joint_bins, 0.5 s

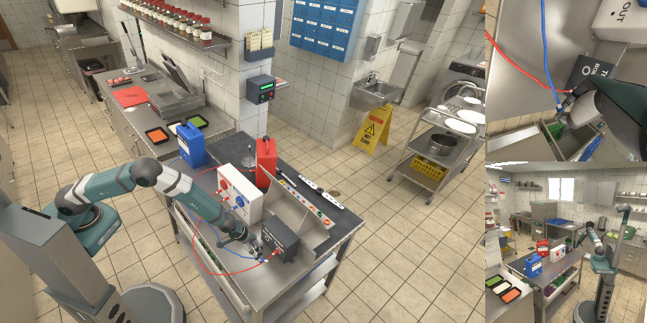R joints 72 58 83 0 -98, 241 -677 124, -39 -73 -57, 84 -4 -53, 4, tips 16 32 124, 16 58 126, 7 45 63. Torso joints 812. Base. Camera -339 -803 1138, 72 26 -64, 34 -94 1

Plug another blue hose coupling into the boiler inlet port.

119 127 138 123 68 0 128 128 128 128 128 128 128 128 128 128 128 128 128
